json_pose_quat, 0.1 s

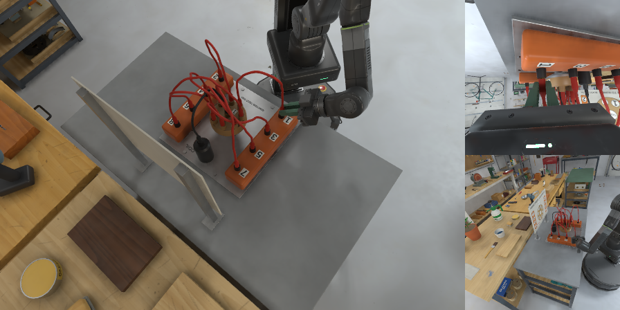R 427 -190 103, -41 -75 -52, 88 -48 0, 13. Base. Camera 970 -370 981, -43 -2 -90, 17 98 -10
{"arm": {"position": [0.427, -0.190, 0.103], "rotation": [0.250, 0.750, 0.443, -0.421], "gripper": 0.013}, "base": [0.000, 0.000, 0.000]}

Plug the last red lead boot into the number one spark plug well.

{"arm": {"position": [0.427, -0.191, 0.095], "rotation": [0.248, 0.752, 0.445, -0.418], "gripper": 0.000}}
